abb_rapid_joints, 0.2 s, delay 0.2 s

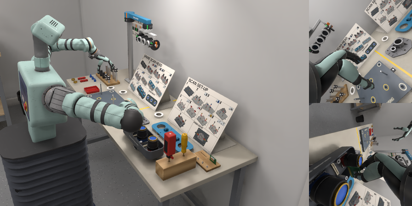R joints 67 71 -79 127 51 -35 2, 445 -124 934, 58 0 -82, 0 100 0, 0, tips 13 31 105, 13 50 105, 5 37 54. L joints 47 90 -27 128 98 -85 75, 443 298 1081, 0 0 -100, -100 9 0, 71, tips 13 3 105, 18 -81 106, 3 -82 105. Torso joints 271. Base. Camera -168 -1354 1746, 45 77 -46, 86 -50 1
T_ROB_R: MoveAbsJ [66.5,70.6,-79.0,127.2,50.6,-35.1,1.9], vmax, fine, tool0;
T_ROB_R: g_MoveTo 0.0;
T_ROB_R: Set_thumb [12.9,31.1,104.6];
T_ROB_R: Set_index [13.0,50.3,105.3];
T_ROB_R: Set_middle [5.4,37.0,53.5];
T_ROB_L: MoveAbsJ [46.9,90.4,-27.2,128.2,97.6,-84.8,74.5], vmax, fine, tool0;
T_ROB_L: g_MoveTo 71.3;
T_ROB_L: Set_thumb [12.7,2.5,104.8];
T_ROB_L: Set_index [17.6,-81.1,105.6];
T_ROB_L: Set_middle [3.3,-81.7,105.3];
Set_torso [270.7];
Set_base [0.0,0.0,0.0];

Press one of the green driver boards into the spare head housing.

T_ROB_R: MoveAbsJ [64.4,69.9,-78.2,127.0,47.9,-35.9,3.2], vmax, fine, tool0;
T_ROB_R: Set_thumb [14.6,45.5,99.7];
T_ROB_R: Set_index [15.1,36.9,100.5];
T_ROB_R: Set_middle [5.3,37.0,53.4];
T_ROB_L: Set_thumb [12.4,3.2,104.4];
T_ROB_L: Set_index [17.6,-80.9,105.6];
T_ROB_L: Set_middle [3.3,-82.1,105.1];
Set_base [-0.1,-0.2,0.0];
